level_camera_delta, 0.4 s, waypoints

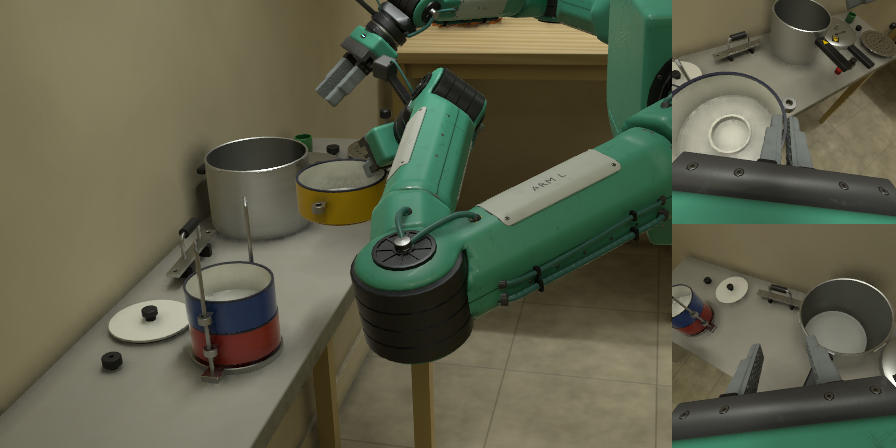R -42 447 1587, -73 65 -23, -30 0 95, 49. L 24 472 1292, -42 59 69, 84 -2 54, 6. Base. Camera 704, -3 39 92, 100 7 0

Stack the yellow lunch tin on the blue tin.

R500500500500500500500 L405500428500495500494 B500500500
